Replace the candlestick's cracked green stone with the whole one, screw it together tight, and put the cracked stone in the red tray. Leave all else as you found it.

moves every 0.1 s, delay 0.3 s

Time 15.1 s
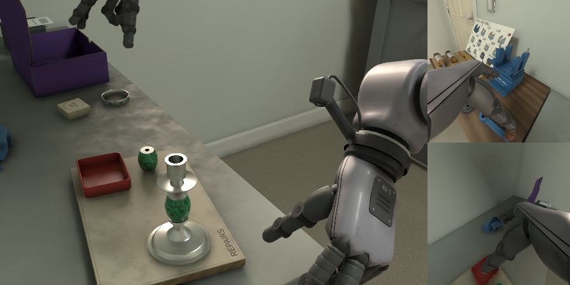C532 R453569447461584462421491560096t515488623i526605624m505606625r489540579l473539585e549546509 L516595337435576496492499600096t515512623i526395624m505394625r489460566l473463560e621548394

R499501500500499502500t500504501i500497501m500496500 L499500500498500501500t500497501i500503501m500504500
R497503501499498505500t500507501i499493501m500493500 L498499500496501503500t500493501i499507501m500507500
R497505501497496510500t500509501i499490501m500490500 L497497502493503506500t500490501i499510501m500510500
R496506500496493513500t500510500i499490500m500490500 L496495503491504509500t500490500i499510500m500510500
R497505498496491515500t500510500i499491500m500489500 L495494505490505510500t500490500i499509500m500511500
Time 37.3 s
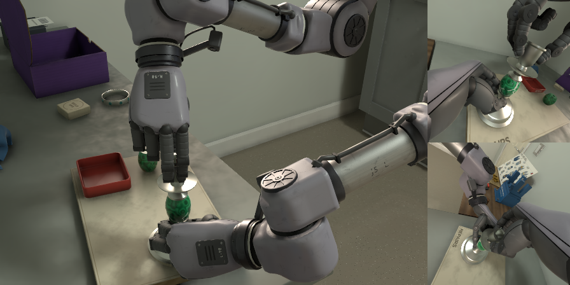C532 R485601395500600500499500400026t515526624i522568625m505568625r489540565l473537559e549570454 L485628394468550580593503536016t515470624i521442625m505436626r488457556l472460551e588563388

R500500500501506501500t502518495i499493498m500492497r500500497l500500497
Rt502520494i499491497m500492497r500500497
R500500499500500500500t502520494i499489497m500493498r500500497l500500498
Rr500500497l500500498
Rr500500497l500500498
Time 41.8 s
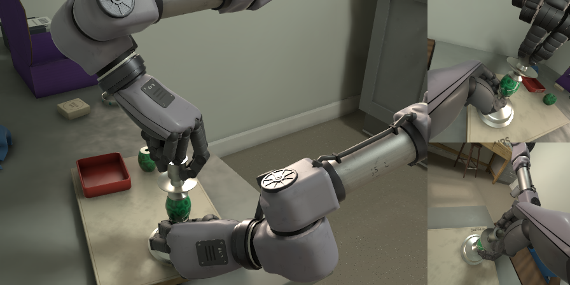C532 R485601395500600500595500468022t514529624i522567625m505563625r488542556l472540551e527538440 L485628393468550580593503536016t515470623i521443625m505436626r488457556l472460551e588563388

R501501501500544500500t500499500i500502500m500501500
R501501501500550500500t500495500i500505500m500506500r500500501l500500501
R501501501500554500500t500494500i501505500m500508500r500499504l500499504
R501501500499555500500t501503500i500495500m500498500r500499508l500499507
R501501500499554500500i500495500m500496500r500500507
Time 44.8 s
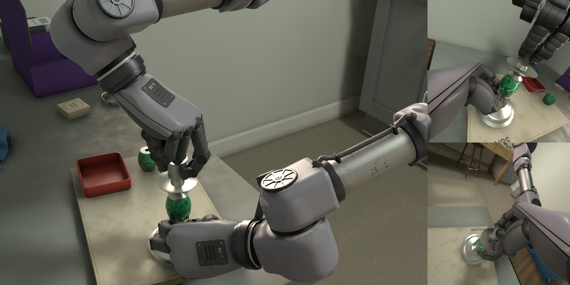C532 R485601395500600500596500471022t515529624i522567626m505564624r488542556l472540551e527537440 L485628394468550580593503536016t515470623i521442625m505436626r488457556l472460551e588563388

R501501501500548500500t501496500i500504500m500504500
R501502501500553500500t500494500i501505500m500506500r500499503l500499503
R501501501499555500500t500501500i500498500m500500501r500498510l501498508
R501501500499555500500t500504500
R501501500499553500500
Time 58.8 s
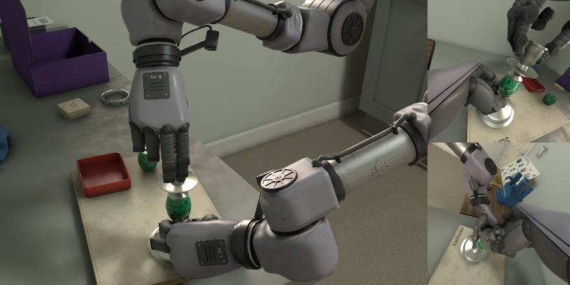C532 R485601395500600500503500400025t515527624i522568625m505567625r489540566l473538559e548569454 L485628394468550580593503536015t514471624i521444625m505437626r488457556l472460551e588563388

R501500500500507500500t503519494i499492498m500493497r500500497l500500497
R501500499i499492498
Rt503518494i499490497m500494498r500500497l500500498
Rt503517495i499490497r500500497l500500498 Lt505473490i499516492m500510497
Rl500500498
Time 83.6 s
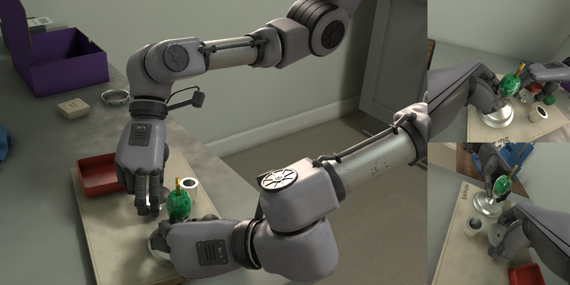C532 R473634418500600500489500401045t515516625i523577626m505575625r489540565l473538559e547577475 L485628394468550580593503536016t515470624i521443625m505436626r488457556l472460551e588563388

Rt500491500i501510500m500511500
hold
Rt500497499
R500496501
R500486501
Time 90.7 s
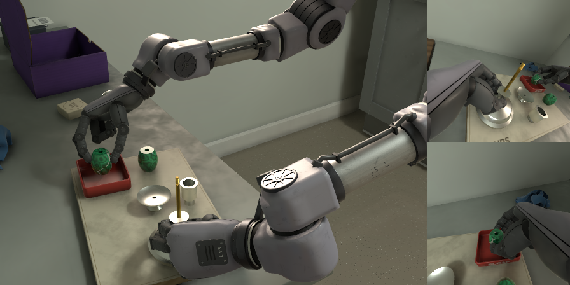C532 R448626439498579438400500504030t515524624i522568625m505569625r488543556l472540551e551580495 L485628394468550580593503536016t515470624i521442625m505436626r488457556l472460551e588563388

Rt500500499i500501500m500501500
Ri500501500m500502500
Rt500496500i500504500m500504500
Rt500494501i501506501m500505500r500498504l500499504
Rm500504500r500497506l501498505
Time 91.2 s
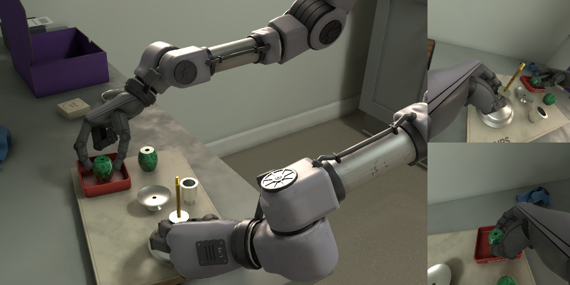C532 R448630439498579438400500504033t515522624i523570625m505571625r488543556l472540551e551580494 L485628394468550580593503536016t515470624i521442625m505436626r488457556l472460551e588563388

Rt500498500i500503500r500497507l501498506
R501501501r500499506l500499505
hold
hold
Rr500500501l500500501
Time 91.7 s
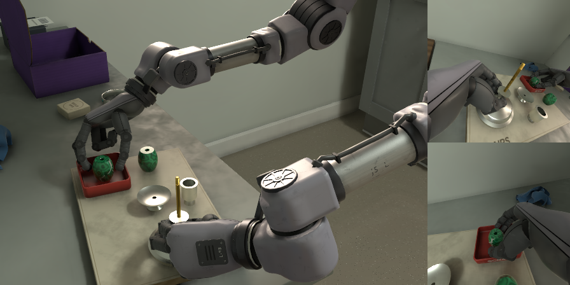C532 R448630439498579438400500504045t515516624i523576626m505576625r489540562l473538556e551580494 L485628394468550580593503536016t515470624i521442625m505436626r488457556l472460551e588563388

R501499501
R501493506
R501485512t500499500i500502500m500502500
R504483515500504500500t500495500i501505500m500505500
R509486515500509500500i500505500m500505500
R518490514500512500500
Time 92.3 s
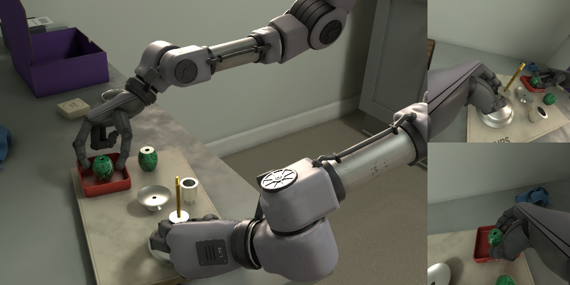C532 R448629440498579438400500504045t515517624i523576625m505577625r489540566l473538559e551580496 L485628394468550580593503536016t515470624i521442625m505436626r488457556l472460551e588563388

R525493515499515500500 Li499516492
R530497514499517500500
R532499513499517501500
R532502511499517501500
R532505509499516500500
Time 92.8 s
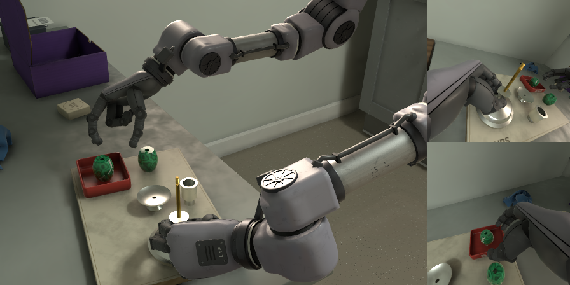C532 R455621448487579440402500521055t515512624i524582625m505582625r489540566l473538559e561583503 L485628394468550580593503536016t515470624i521443625m505436626r488457556l472460551e588563388

R525508504500513500500
R517510500500510500500
R508508498500506500500
hold
hold
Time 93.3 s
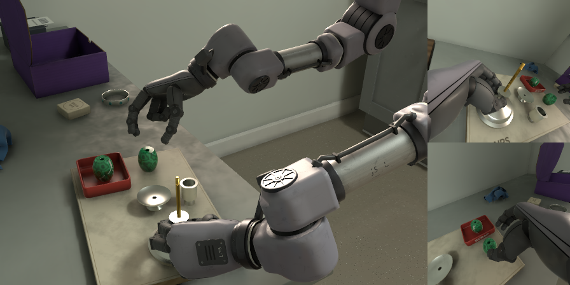C532 R470622454469578445413500549055t515512624i524582625m505582625r489540566l473538559e581587502 L485628394468550580593503536016t515470624i521442625m505436626r488457556l472460551e588563388

hold
R498505497
R495509494t500503500i500498500m500498500
R495511492t500507500i499495500m500495500
R496511493t500510500i499492500m500491500
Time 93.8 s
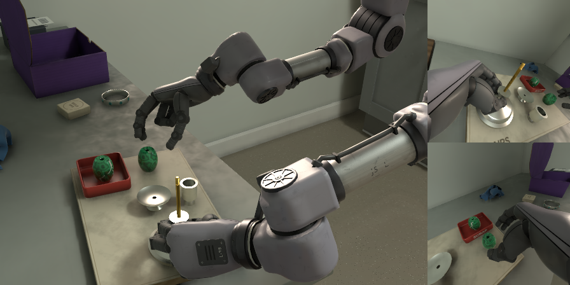C532 R471624453466578447416500553055t515512624i524582625m505582625r489540566l473538559e583587499 L485628394468550580593503536016t515470624i521442625m505436626r488457556l472460551e588563388

R496511493t500510500i499490500m500490500
R496510493t500502500i500499500m500499499
R498506495t501507499i500497500m500497499r500500498l500500498
Rt501513497i500494499m500494498r500500497
Rt501516496i499492498m500492498r500500497l500500497
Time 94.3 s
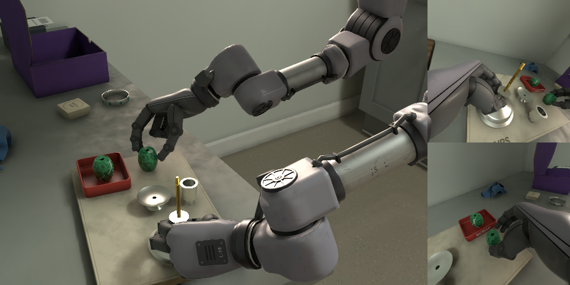C532 R469629450466578447415500553040t515520624i523575625m505575625r489540566l473538559e580587495 L485628394468550580593503536016t515470624i521442625m505436626r488457556l472460551e588563388

Rt501514496i499492498m500492498r500500497
Rt501514497r500500497l500500498
Rr500500497l500500498
Rr500501497l500500498
Rr500501497l500501498
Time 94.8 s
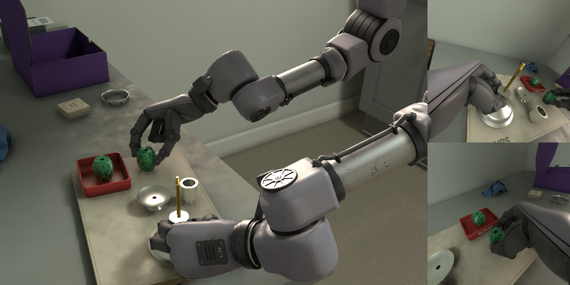C532 R468631448466578447415500553030t515526623i523571625m505571624r489540562l473538556e580587494 L485628394468550580593503536016t515470624i521442625m505436626r488457556l472460551e588563388

hold
Rr500501498l500501498
hold
R501493500500498500500
R501484498500496500500r500501499l500501499
R503478491500492500500
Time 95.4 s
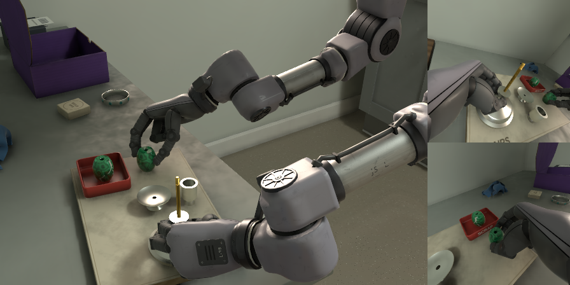C532 R468631448466578447415500553030t515526624i523571625m505570625r488541557l473539553e580587494 L485628394468550580593503536016t515470624i521442625m505436626r488457556l472460551e588563388

R505476483500487500500
R507476477500483500500
R508476474500481500500
R509477473500481500500
R508478472500482500500
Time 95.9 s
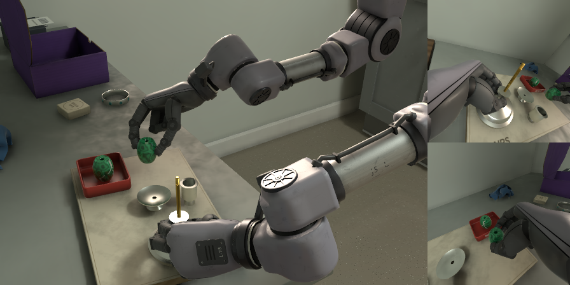C532 R469623444473578443410500543030t515526624i523571625m505570625r488543555l472540551e580587494 L485628394468550580593503536016t515470624i521442625m505436626r488457556l472460551e588563388

R508478471499481499500
R509479471499481499500
R509479471500481500500
R509480470500481500500
R508481470500482499500
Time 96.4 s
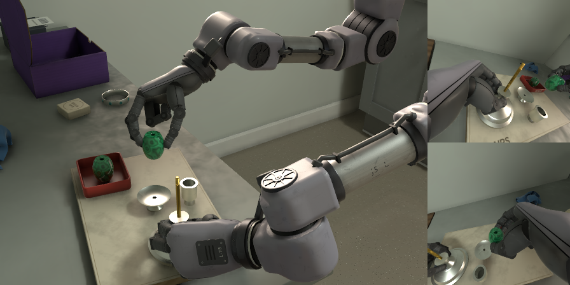C532 R474611429494578437400500510030t515526624i523571625m505570625r488543555l472540551e576587490 L485628394468550580593503536016t515470624i521442625m505436626r488457556l472460551e588563388

R509481469500481499500
R509482469500481500500t503514496
R509485469500482500500
R509487468499483499500
R509490470500484499500
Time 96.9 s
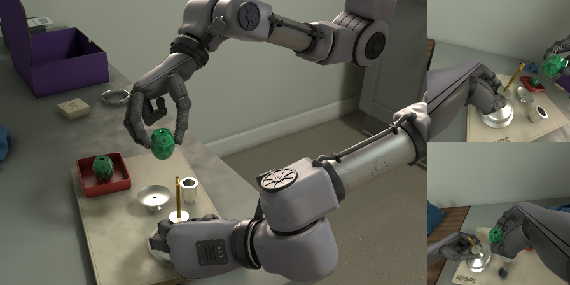C532 R479601414513578439402500479030t515525624i523571625m505570625r488543555l472540551e568585481 L485628394468550580593503536016t515470624i521442625m505436626r488457556l472460551e588563388

R507500479500487500500
R504507486500491500500
R502507495
R500502499500499500500
hold
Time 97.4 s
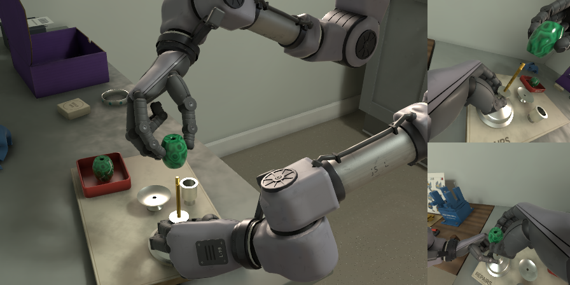C532 R484594398532578446414500449030t516526624i523571625m505570625r488543555l472540551e560581470 L485628394468550580593503536016t515470624i521442625m505436626r488457556l472460551e588563388

Rt500514496
R501501501
R502503501
R502504502
R502506501
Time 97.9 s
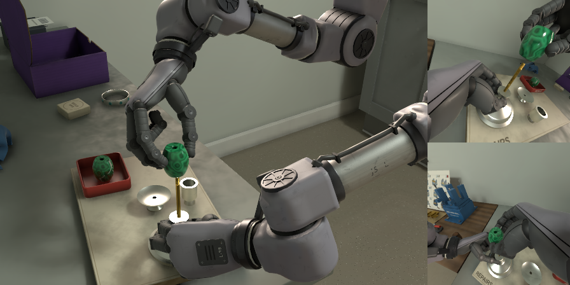C532 R485597396535578448417500444030t516526624i523571625m505570625r488543555l472540551e559580469 L485628394468550580593503536016t515470624i521442625m505436626r488457556l472460551e588563388

R501508501
R501512500
R500515500
R500521500
R501525501
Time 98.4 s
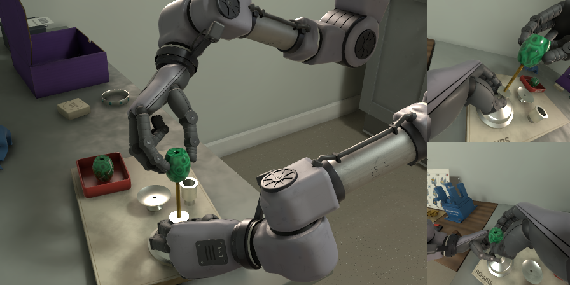C532 R486599396535578448417500444030t515526624i523571625m505570625r488543555l472540551e560581470 L485628394468550580593503536016t515470624i521442625m505436626r488457556l472460551e588563388

R501528501
R501527501t502511498i500495500m500495499
R500521500t501504500i500498500m500498500
R501515500t500499500i500500499m500500499
R500507500i500501500m500501500
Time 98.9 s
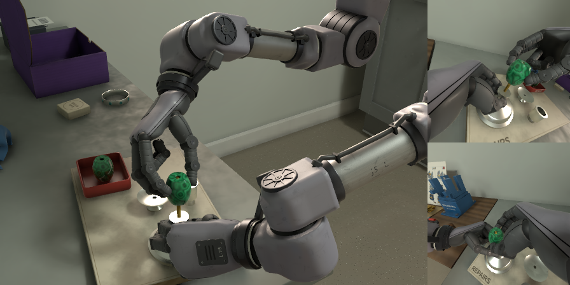C532 R486611396535578448417500444030t515525624i523571625m505570625r488543555l472540551e561582472 L485628394468550580593503536016t515470624i521442625m505436626r488457556l472460551e588563388

Ri500501500m500501500
R501501501t500499500i500501500m500501500
Rt500498500i500503500m500503500
Rt500493500i501505500m500505500r500499503l500499502
Ri500505500m500505500r500499505l500499504
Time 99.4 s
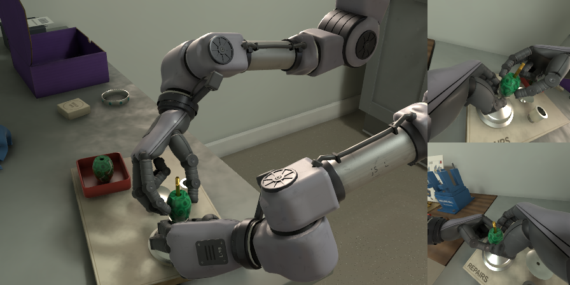C532 R485618396535578448417500444034t515523624i523572625m505571625r488543555l472540551e561582472 L485628394468550580593503536016t515470624i521442625m505436626r488457556l472460551e588563388

Ri500503500r500499505l501498505
R500499501r500499506l500499505
R497492506r500499505l500499504
R493485511t500498500i500501500m500502500r500499504
R492487513504497504500t500495500i500505500m500505500
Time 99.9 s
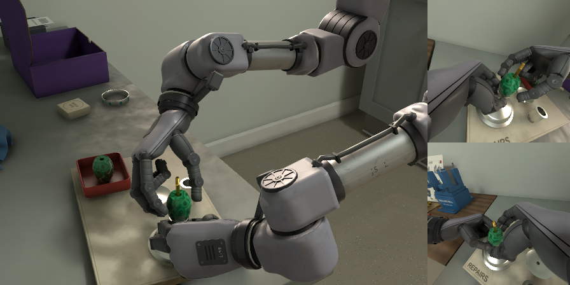C532 R486618396535578448417500444046t515517624i523578625m505577625r488541560l473538555e561582472 L485628394468550580593503536016t515470624i521442625m505436626r488457556l472460551e588563388

R492493515508494508500t500491501i501508501m500508501r500500501
R492500515510493510500t500489500i501510500m500510500
R492505516511492511500t500492500m500507500
R493509516512492511500
R493511516512492511500i500501500
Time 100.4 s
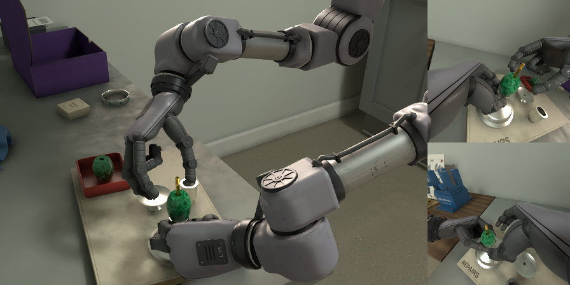C532 R482613402532583454419498441056t515512624i524583625m505583625r489540566l473537559e558581475 L485628394468550580593503536016t515470624i521442625m505436626r488457556l472460551e588563388

R494512514512492511500
R494513514513492512500
R495513513512492512500
R495515512512492511500
R497516510511493510500
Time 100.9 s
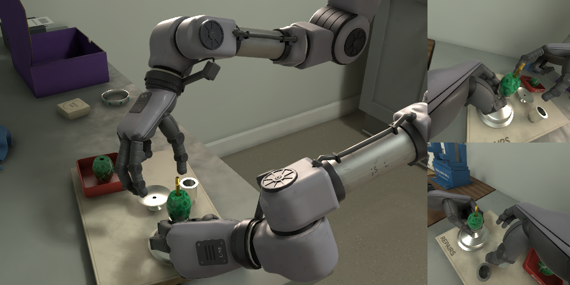C532 R477618411519596477430497429071t515504624i524590625m505589625r489540566l473537559e557581475 L485628394468550580593503536016t515470624i521442625m505436626r488457556l472460551e588563388

R498514506508495508500
R500510503505497505500
R500504501
hold
hold
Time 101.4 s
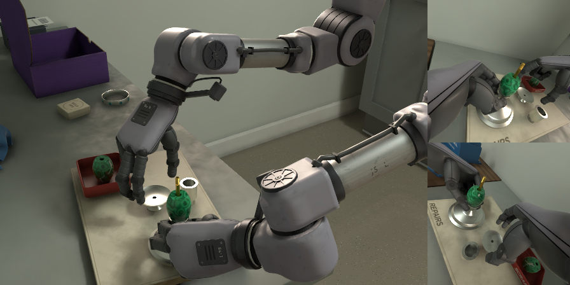C532 R474626418501600499440500420071t515503624i524590625m505589625r489540566l473537559e559581473 L485628394468550580593503536016t515470624i521442625m505436626r488457556l472460551e588563388

R500508500
R500515500
R500518500
R500516500
R501510500
